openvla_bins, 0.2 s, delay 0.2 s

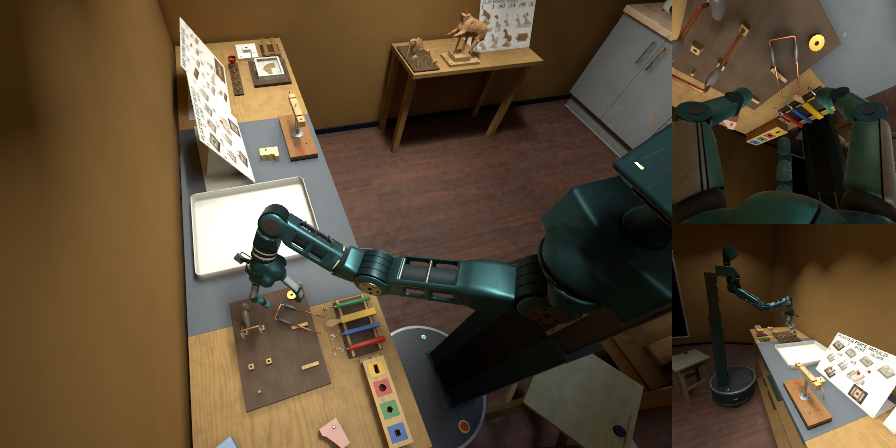R -145 186 927, 23 67 70, 82 -53 24, 83, tips 0 -50 153, 43 25 153, -43 25 153. Base. Camera 1863, 6 -57 -82

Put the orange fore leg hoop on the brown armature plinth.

127 139 143 128 128 128 144 128 128 128 128 128 128 128 128 128 128 128 128
